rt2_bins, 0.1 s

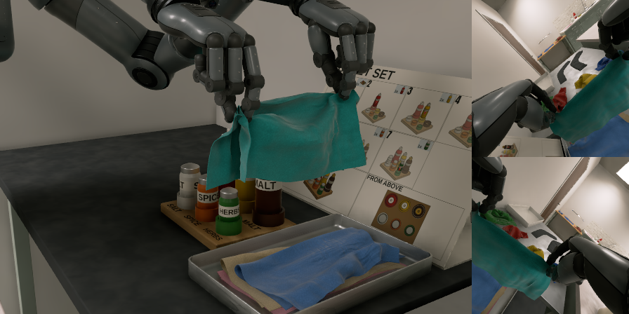R 552 -28 263, 17 -12 -98, 84 -50 21, 0, tips 16 50 121, 25 64 124, 6 45 63, -14 43 57. L 660 133 270, 18 -11 -98, -78 59 -21, 0, tips 16 -46 121, 25 -58 123, 6 -45 63, -14 -43 56. Base. Camera 753 -621 390, -30 91 -28, 95 31 1

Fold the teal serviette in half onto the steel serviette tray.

0 135 127 124 127 127 126 255 128 128 128 128 128 128 128 128 128 128 128 128 136 127 124 127 127 127 254 128 128 128 128 128 128 128 128 128 128 128 128 128 128 128
